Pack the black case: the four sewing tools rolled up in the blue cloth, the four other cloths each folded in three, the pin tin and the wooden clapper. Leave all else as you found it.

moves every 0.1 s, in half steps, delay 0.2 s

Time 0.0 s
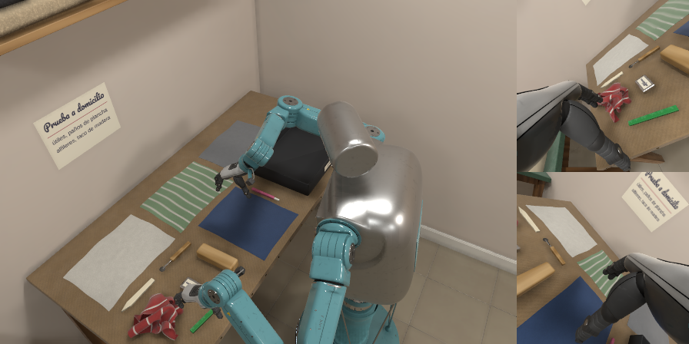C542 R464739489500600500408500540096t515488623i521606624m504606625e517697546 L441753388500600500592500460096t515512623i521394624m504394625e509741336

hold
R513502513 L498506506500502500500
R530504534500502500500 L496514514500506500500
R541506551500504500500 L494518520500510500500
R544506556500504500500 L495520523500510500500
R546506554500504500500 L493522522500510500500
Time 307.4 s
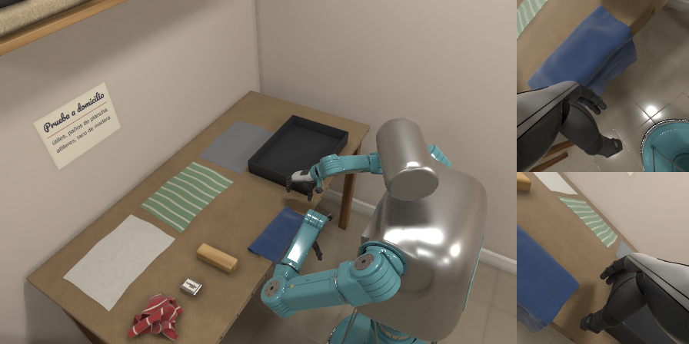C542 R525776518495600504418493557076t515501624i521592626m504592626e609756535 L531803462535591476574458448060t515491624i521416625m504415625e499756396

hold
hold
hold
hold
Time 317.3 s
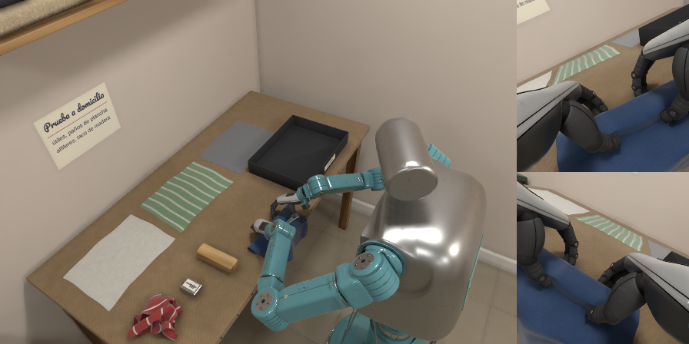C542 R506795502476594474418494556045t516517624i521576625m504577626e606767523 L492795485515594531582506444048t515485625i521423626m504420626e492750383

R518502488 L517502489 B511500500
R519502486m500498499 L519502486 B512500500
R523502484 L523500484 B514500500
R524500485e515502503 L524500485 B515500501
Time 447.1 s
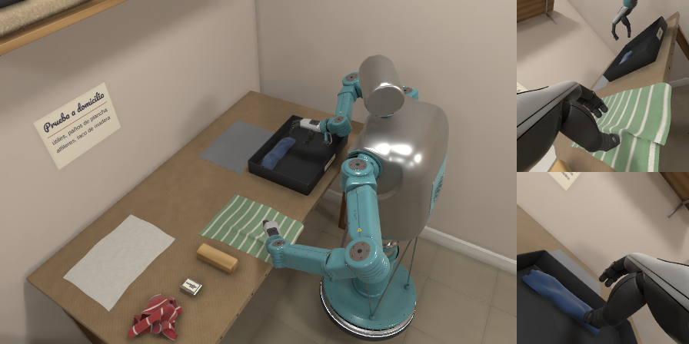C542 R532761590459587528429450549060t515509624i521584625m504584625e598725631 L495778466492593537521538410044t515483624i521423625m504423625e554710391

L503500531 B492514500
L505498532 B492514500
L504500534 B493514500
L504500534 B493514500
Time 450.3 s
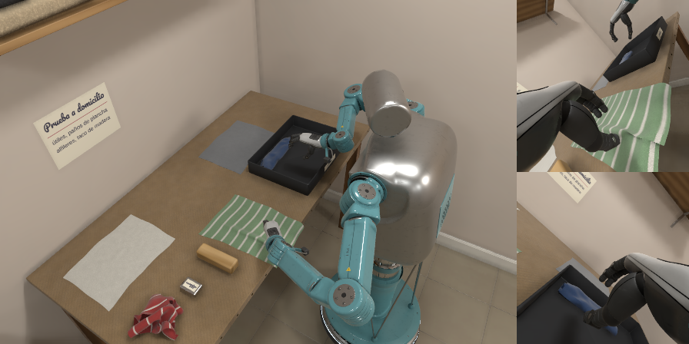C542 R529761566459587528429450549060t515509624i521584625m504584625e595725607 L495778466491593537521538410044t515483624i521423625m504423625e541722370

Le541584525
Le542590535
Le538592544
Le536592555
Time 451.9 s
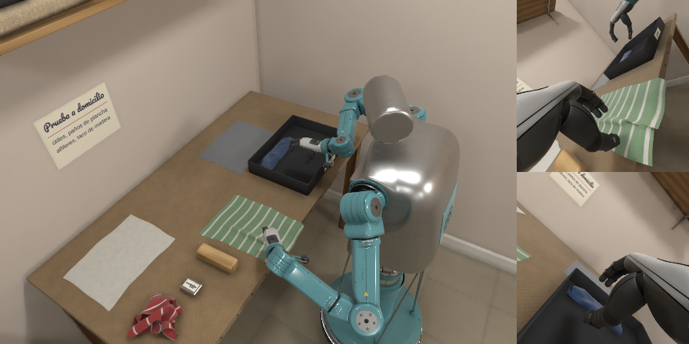C542 R528761555459587528429450549060t515509624i521584625m504584625e594726599 L494778456491593536521537410044t515483624i521423625m504423625e557761380

B471555500
B470556501
B471555501
B473552500
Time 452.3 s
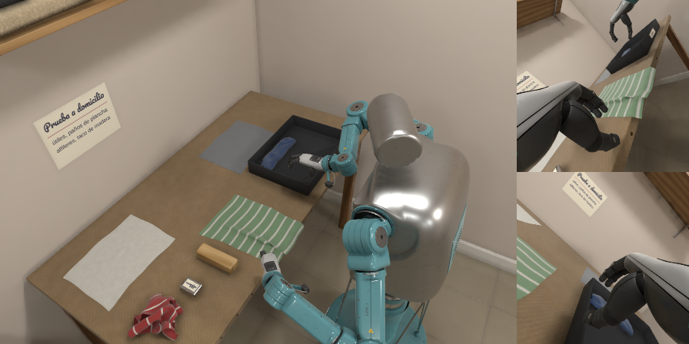C542 R525761529459587528429450549060t515509624i521584625m504584625e591726574 L491778429491593537521538410044t515483624i521423625m504423625e555761355

B476546500
B480538500
B485528500
B490518500
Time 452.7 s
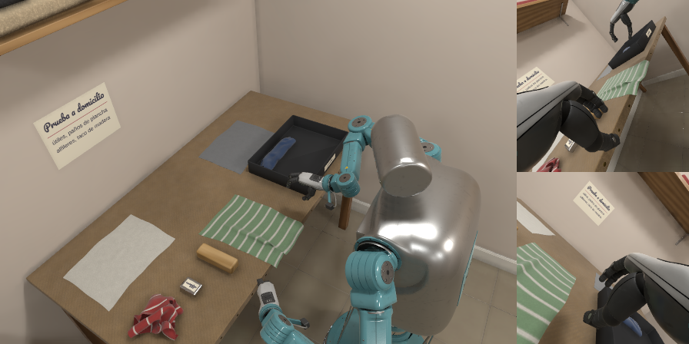C542 R521761504459587529429450549060t515509624i521584625m504584625e588726548 L488778404491593537521538410044t515483624i521423625m504423625e552761329

B496508500
hold
hold
hold
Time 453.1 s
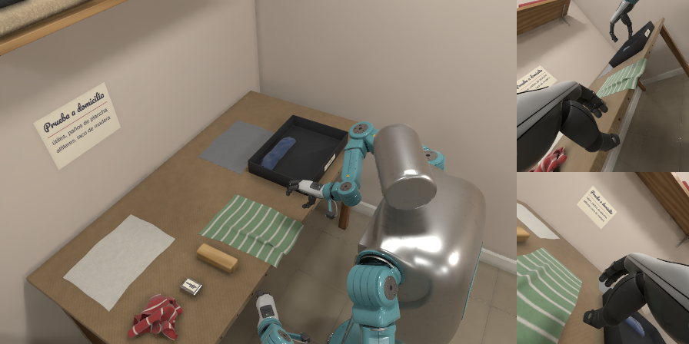C542 R521761497459587529429450549060t515509624i521584625m504584625e587726538 L487778397491593537521538410044t515483624i521423625m504423625e551761319

hold
hold
hold
hold
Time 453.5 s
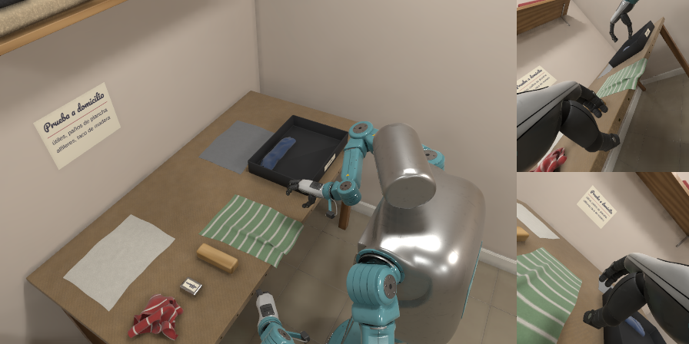C542 R521761497459587528429450549060t515509624i521584625m504584625e587726539 L487778397491593537521538410044t515483624i521423625m504423625e551761320

L499500497
L498500492497498498500
L495500482492496494500
L491500475486494493500
L487500465481490492500e482468473
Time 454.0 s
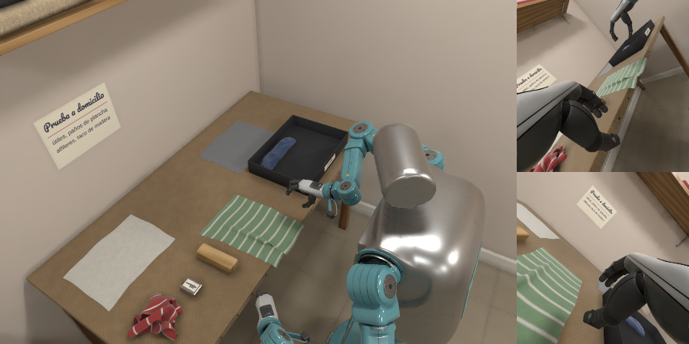C542 R521761497459587528429450549060t515509624i521584625m504584625e587726538 L487778396492593535523536409044t515483624i521423625m504423625e550761319

L484496458479488491500e477456466
L480492453476486489500e471448464
L475486450472482488500e464442464
L471480450469480489500e456434466
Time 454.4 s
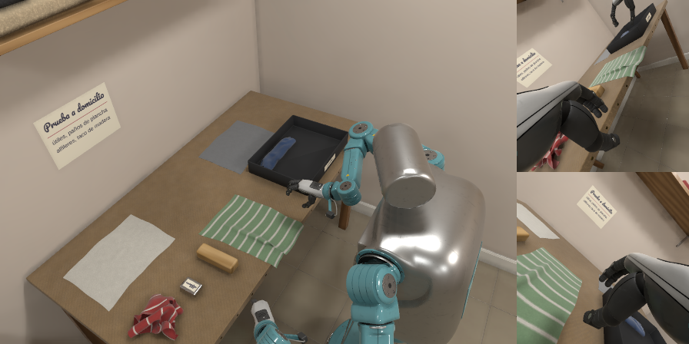C542 R521761497459587528429450549060t515509624i521584625m504584625e587726538 L484777388496598522531522407044t515483624i521423625m504423625e547755314

L468472455468476491500e448428470
L463464461467474495500e444422475
L461456472468472498500e437416482
L458450487470472502500e428412493
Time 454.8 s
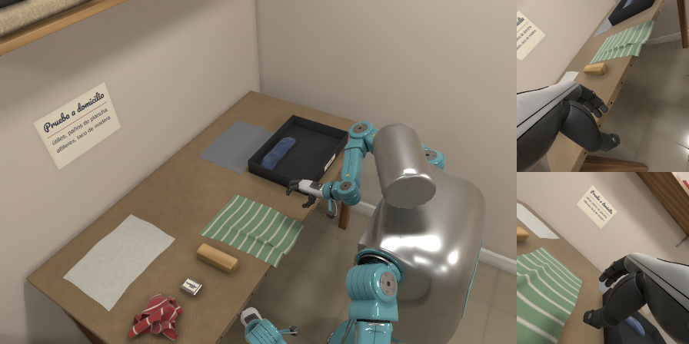C542 R521761497459587528429450549060t515509624i521584625m504584625e587726538 L478773377502600499547498411044t515483624i521423625m504423625e538741307

L456446505473472504500e419412506
L456442523478472507500e416414518
L458442544484472513500e415424535
L466444566490474515500e411432547
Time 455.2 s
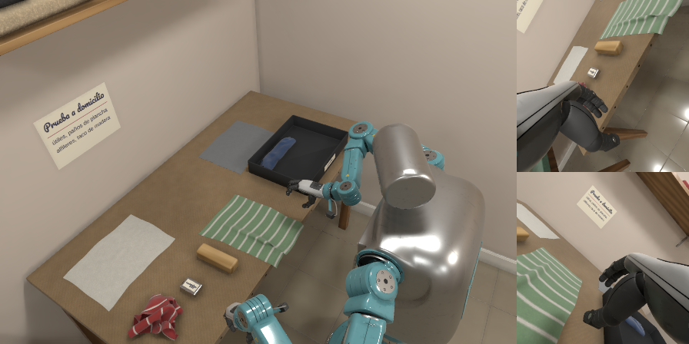C542 R521761497459587528429450549060t515509624i521584625m504584625e587726539 L469762375503598479564482425044t515483624i521423625m504423625e523723305

L472448585496476517500e412434560
Re500502500 L482456603503478517500e413448574
L489466618509482518500e419466586
L497490628515492517500e424484593
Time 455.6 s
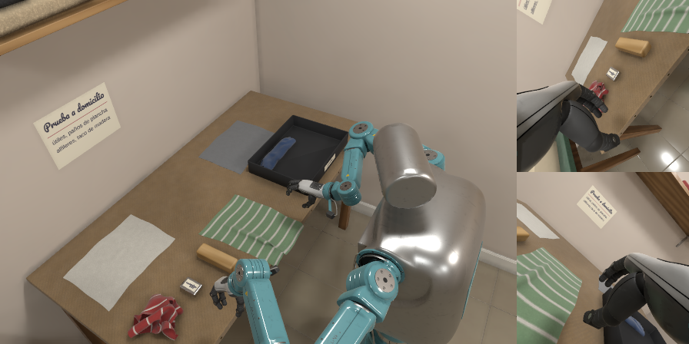C542 R521761497459587528429450549060t515509624i521584625m504584625e587726538 L462750389496596473578486439044t515483624i521423625m504423625e504707315

L493516630514502519500e431504596
L495544624511512519500e443528594
L503560615509518518500e455546586
L515566608512522515500e468556577
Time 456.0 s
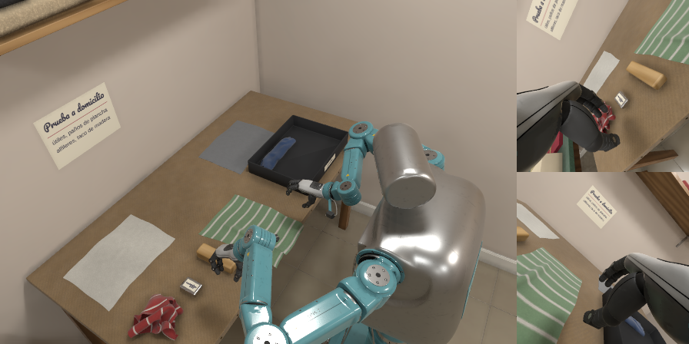C542 R521761497459587528429450549060t515509624i521584625m504584625e587726538 L460750417485597481581501442044t515483624i521423625m504423625e487703335

L525566603516522513500e479564568
L536562598518520509500e488570562
L544558589518518505500e496570557
L550552581518516502500e503568550
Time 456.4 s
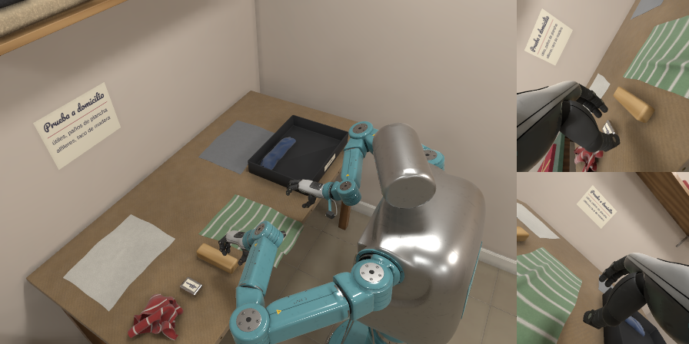C542 R521761497459587528429450549060t515509624i521584625m504584625e587726538 L464763440474596493571514431044t515483624i521423625m504423625e480714352

L549544571518514502500e507564543
L547536560516512501500e512558537
L544530549514510500500e513550528
L538524540513506499500e513542523
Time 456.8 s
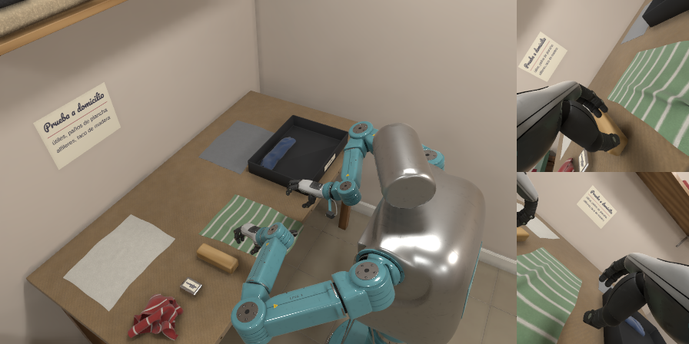C542 R521761497459587528429450549060t515509624i521584625m504584625e587726538 L474773457472596508563524427044t515483624i521423625m504423625e480729364

L531518530511504498500e512532518
L523512520508504498500e508522510
L512506511e505514503
hold
